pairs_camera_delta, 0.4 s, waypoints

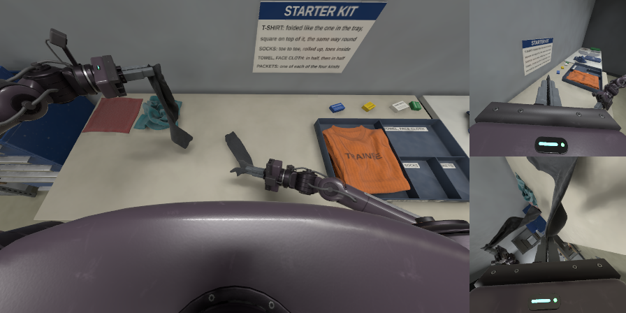R 55 54 611, -90 -16 41, 5 89 45, 2. L -240 -240 437, 86 -36 36, 49 78 -40, 3. Base. Head 0 63. Camera 714, 0 -45 -89

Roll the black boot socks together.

R: position x=+30 y=-55 z=-37 rotation rx=-11.3 ry=-4.6 rz=+7.2 grip=-2 | L: position x=+3 y=-3 z=+1 rotation rx=-0.3 ry=+1.4 rz=+4.8 grip=-2 | head pan=+0.1 tilt=+0.0
